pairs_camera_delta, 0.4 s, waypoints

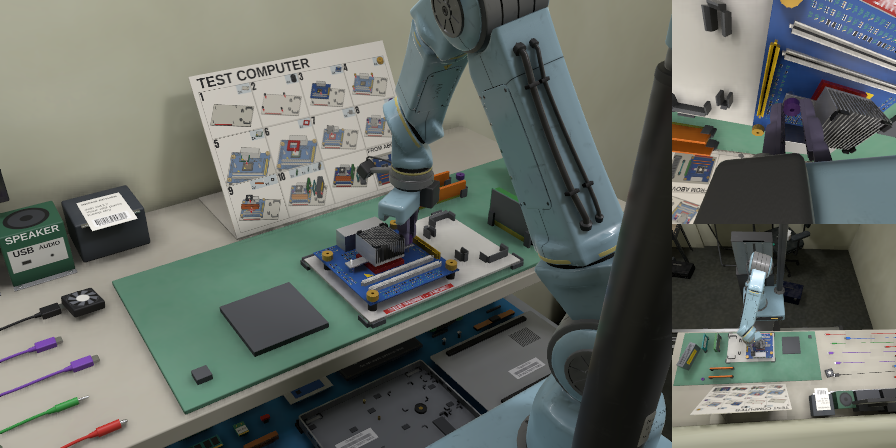R 120 12 1086, 2 87 50, -49 44 -75, 17. Base. Camera 625, -2 -86 -50

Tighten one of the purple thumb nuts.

position x=-4 y=-2 z=+2 rotation rx=-0.6 ry=-22.4 rz=-13.0 grip=+14
